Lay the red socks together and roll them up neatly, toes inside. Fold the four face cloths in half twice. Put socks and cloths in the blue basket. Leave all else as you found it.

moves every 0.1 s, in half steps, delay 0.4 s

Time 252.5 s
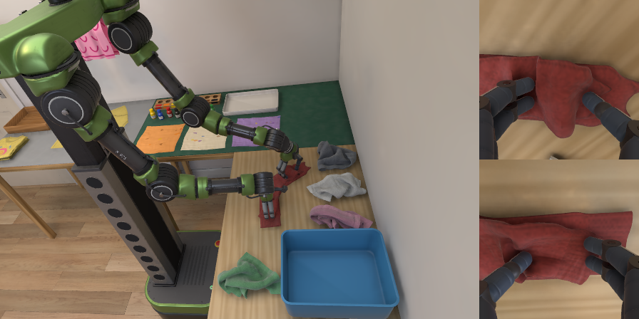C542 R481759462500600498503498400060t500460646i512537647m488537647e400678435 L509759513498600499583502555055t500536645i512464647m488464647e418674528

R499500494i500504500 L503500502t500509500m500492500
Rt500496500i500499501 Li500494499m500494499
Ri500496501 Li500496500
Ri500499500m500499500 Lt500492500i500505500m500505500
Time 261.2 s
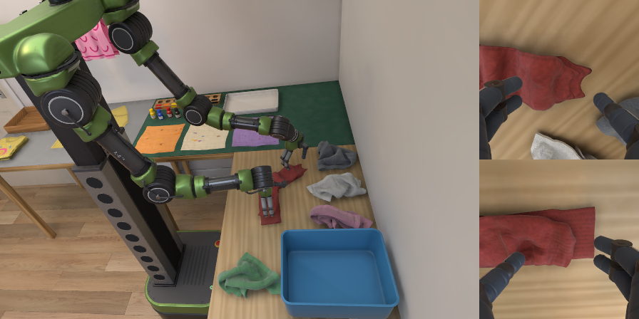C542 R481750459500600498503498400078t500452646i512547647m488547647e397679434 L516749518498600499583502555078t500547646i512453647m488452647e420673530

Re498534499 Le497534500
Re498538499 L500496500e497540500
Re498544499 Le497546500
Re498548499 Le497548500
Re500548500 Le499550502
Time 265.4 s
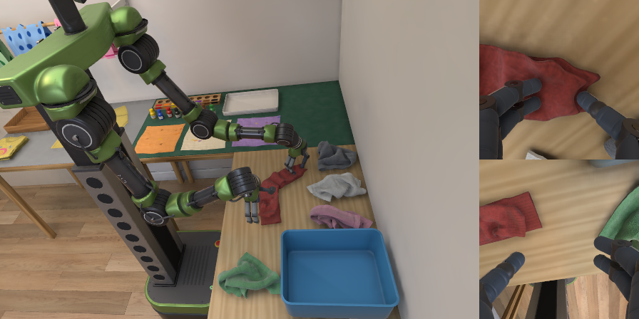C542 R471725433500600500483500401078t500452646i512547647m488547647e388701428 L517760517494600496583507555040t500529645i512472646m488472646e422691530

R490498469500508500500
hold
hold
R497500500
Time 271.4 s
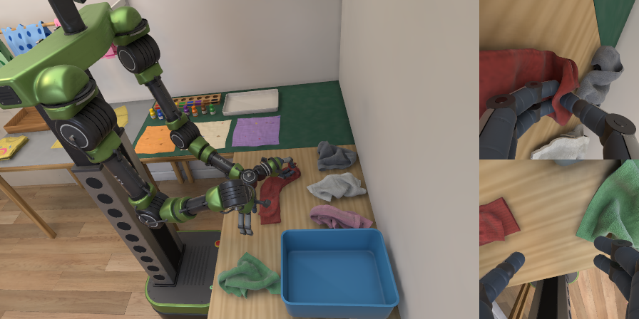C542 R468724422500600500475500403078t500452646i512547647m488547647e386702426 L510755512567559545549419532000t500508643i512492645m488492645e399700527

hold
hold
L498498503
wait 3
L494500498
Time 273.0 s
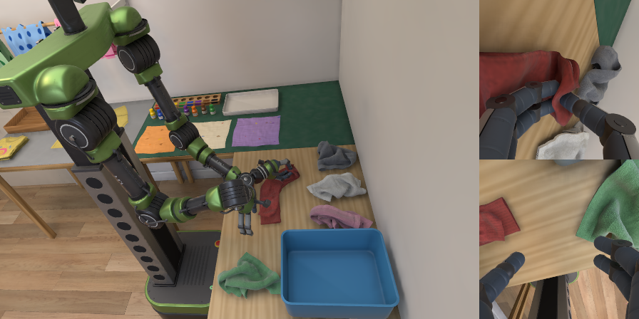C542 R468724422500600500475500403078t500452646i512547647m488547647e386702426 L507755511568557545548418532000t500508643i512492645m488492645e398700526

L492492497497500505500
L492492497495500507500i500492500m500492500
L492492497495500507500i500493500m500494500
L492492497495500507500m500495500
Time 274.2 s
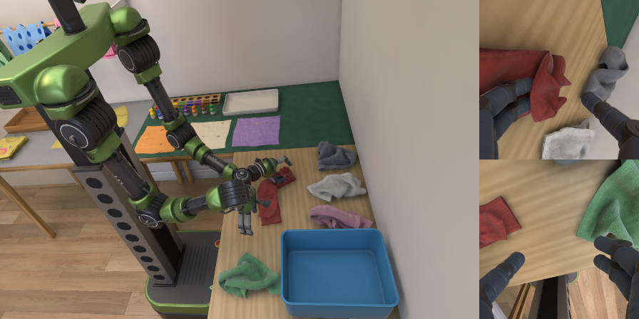C542 R468724422500600500475500403078t500452646i512547647m488547647e386702426 L503753508562567541555425537052t500534646i512465647m488466647e394701528

L492502497484500523500
L491502496484500523500
L491504496484500523500
L491504496483500525500
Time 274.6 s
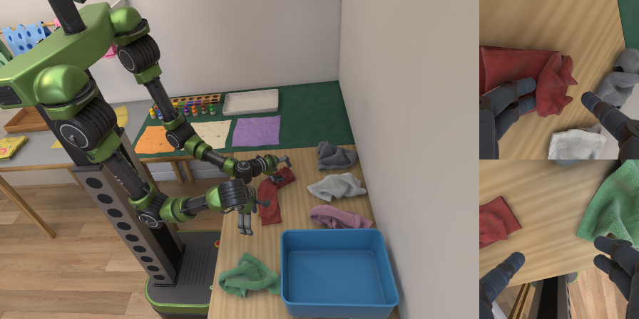C542 R468724422500600500474500403078t500452646i512547647m488547647e386702426 L502753507552578535565438543050t500534646i512466647m488466647e393701530

L492506494483500525500
L492506494484500523500
L493504495
L496502499494500508500
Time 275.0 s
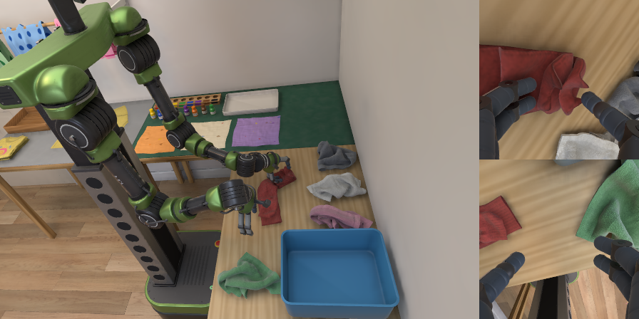C542 R468724422500600500474500403078t500452646i512547647m488547647e386702426 L500754506540588526573452549050t500534646i512467647m488467647e394701530

hold
hold
hold
L499490502498500503500
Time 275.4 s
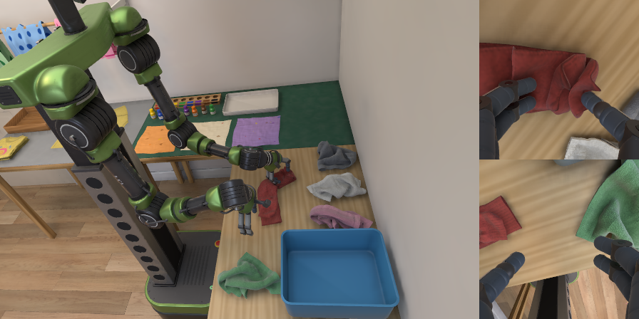C542 R468724422500600500475500403078t500452646i512547647m488547647e386702426 L499755505530594519578465552050t500534646i512467647m488467647e395701530

L500480503494500508500
L502474504492498511500
L502476504492498511500
L502480504492498511500
L504484505491498513500t500499500i500501500m500501500
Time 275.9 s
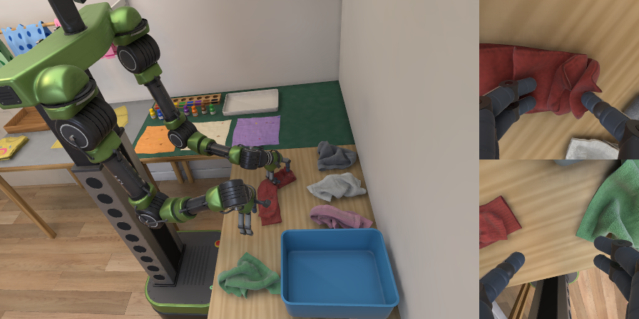C542 R468724422500600500475500403078t500452646i512547647m488547647e386702426 L499755505528594518578467552050t500534646i512467647m488467647e396701530

L507490505487498518500
L510494507483496525500
L513498509481496528500i500501500m500501500
L519498511479496527500t500499500
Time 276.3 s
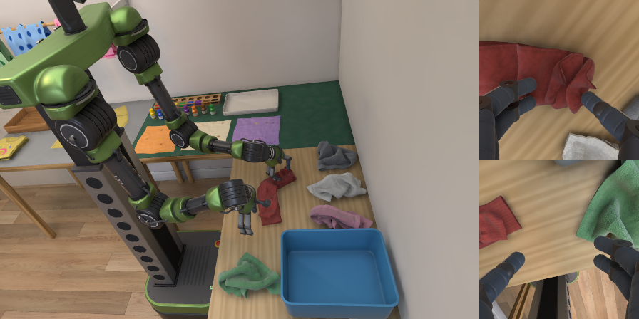C542 R468724422500600500475500403078t500452646i512547647m488547647e386702426 L500751506520597513580476555050t500534646i512467647m488467647e398700530

L522500510479496527500i500501500m500501500
L523500509478496528500
L525500510478496528500i500501500m500501500
L525500510478496528500t500499500
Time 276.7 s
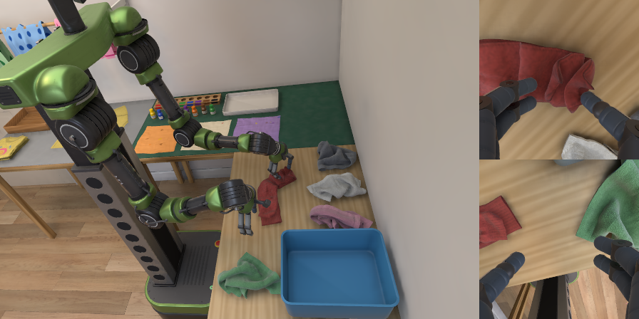C542 R468724422500600500474500403078t500452646i512547647m488547647e386702426 L501750506508600505581490558049t500533646i512467647m488467647e403699529

L524500512481494528500t500495499i500503499m500503499
L520500509479494527500t500499500i500501500m500501500
L516500509479496527500t500496499i500503499m500503499
L513502506479496527500t500500501i500500501m500500501
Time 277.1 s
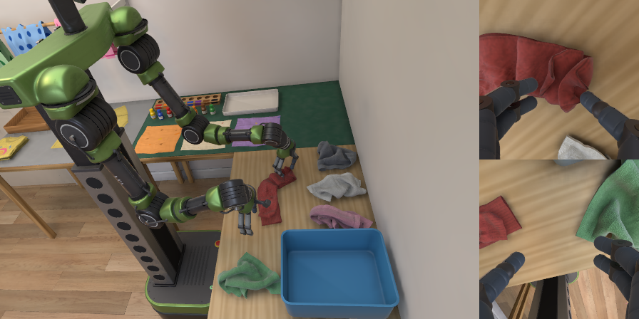C542 R468724422500600500474500403078t500452646i512547647m488547647e386702426 L505751507491599492579512560047t500533646i512468647m488468647e414695529

L508502506484498520500t500501500i500501500m500501500
L505506503488498514500t500501500
L502510504493500510500
L502514504494500508500
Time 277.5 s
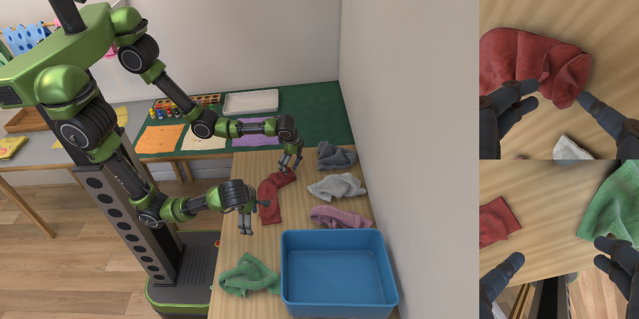C542 R468724422500600500474500403078t500452646i512547647m488547647e386702426 L508751509475595479574533559043t500530645i512470646m488470646e425690530

L502516504495500507500
L500518503494500505500
L500518503494500505500t500496500i500503500m500503500
L500514503494500505500t500499500i500501500m500501500
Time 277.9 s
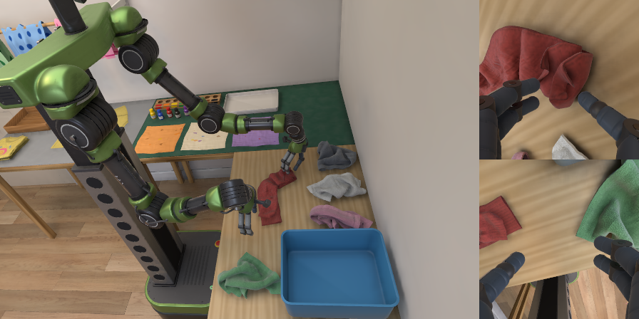C542 R468724422500600500475500403078t500452646i512547647m488547647e386702426 L510752509465589471569545557042t500530645i512471646m488471646e432686531

L500512503495500507500t500496500i500503500m500503500
L499508502495500507500t500501500i500500501m500500501
hold
Li500499500m500499500
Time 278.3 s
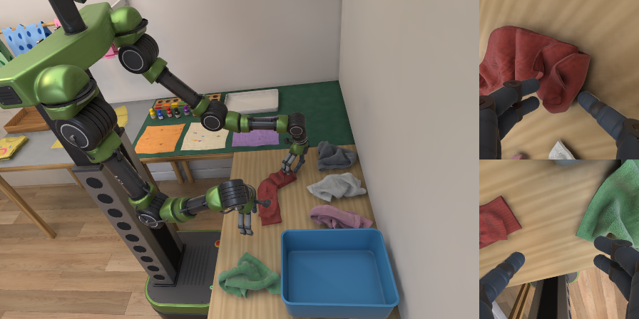C542 R468724422500600500475500403078t500452646i512547647m488547647e386702426 L510756510462587468567550555041t500529645i512471646m488471646e435683531

Lt500503501
hold
Lt500503501
Lt500504501
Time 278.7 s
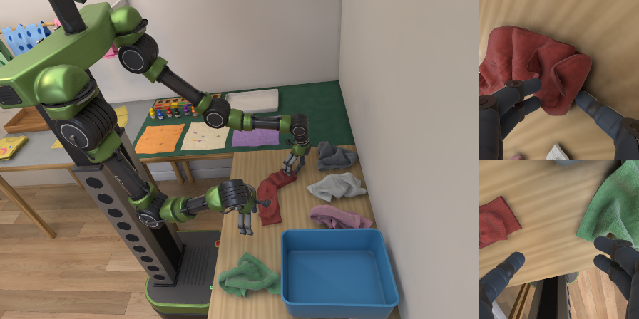C542 R468724422500600500474500403078t500452646i512547647m488547647e386702426 L510757510458584466565554553038t500527645i512472647m488472647e439681532

hold
L497502500t500502500
L496502499505500493500t500497499i500503499m500503499
L492504497509500487500t500493498i500506499m500506499
L489504495514500483500t500489497i500509498m500509498
L490502493515500481500t500489497i500509498m500509498
L492502494t500491498i500508499m500508499
L493502495506500492500t500493499i500506499m500506499
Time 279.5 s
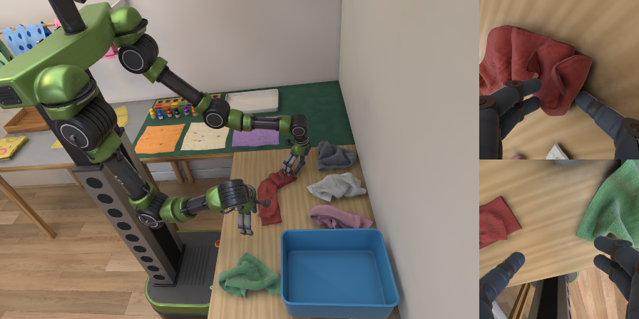C542 R468724422500600500475500403078t500452646i512547647m488547647e386702426 L510757510460585467566552554036t500526645i512473646m488473646e438681532

L495502497t500495499i500505499m500505499
L492504497t500495499i500505499m500505499
L494504498i500505499m500505499
L494502498t500496500i500504500
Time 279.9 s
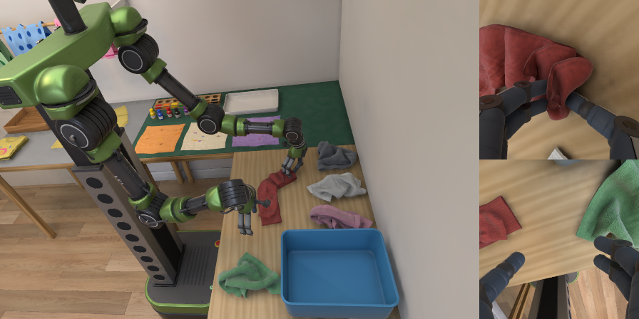C542 R467724422500600500475500403078t500452646i512547647m488547647e386702426 L509758509468591474570541558014t500514642i512483644m488483644e431686530

Li500503500m500504500
Lt500497500i500503500
L497500500t500496499i500504499m500504499
Lm500505499
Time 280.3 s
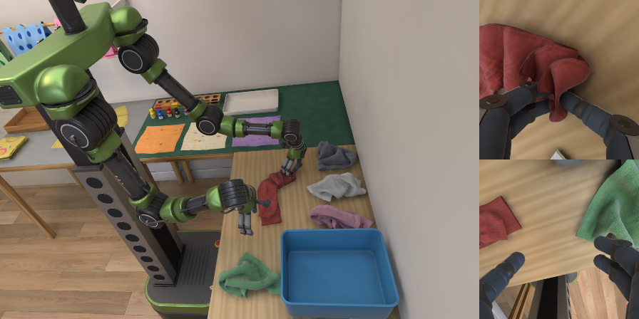C542 R468724422500600500475500403078t500452646i512547647m488547647e386702426 L509759508469592474571540558004t500509641i512488643m488488644e429687530

L497500500t500496499i500504499
Lt500496499
Li500504499
Lt500495498i500505499m500505499
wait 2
L498498499t500494498m500505498
Li500505498
Lm500506498
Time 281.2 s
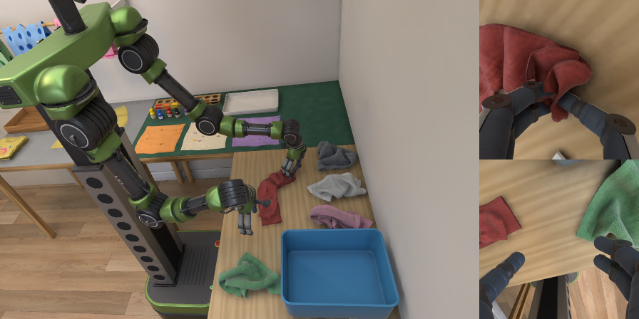C542 R468724422500600500475500403078t500452646i512547647m488547647e386702426 L508759508469591474571540558000t500507642i512491645m488490645e429687530

Li500506498
hold
L497498500
L497490500506500492500t500493498
L496484499513500485500
L494478498518502478500t500493497
L492478497519502477500t500493497i500507498m500507498
L492478497519502477500
L493478495520502475500
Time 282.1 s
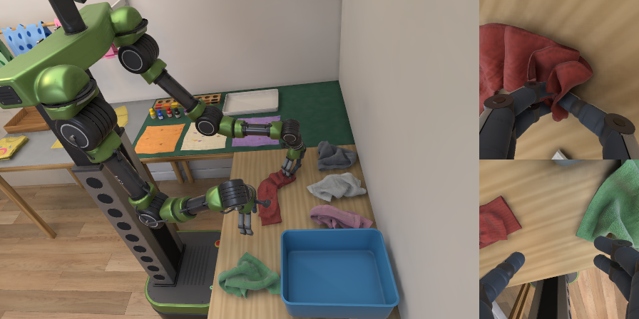C542 R468724422500600500475500403078t500452646i512547647m488547647e386702426 L508759508471593476572538559000t500507643i512491645m488490645e429688530

L493478495521502473500t500492496m500507497
L489480495522502472500i500507497
L486480493523500470500m500507497
L482480490524500468500
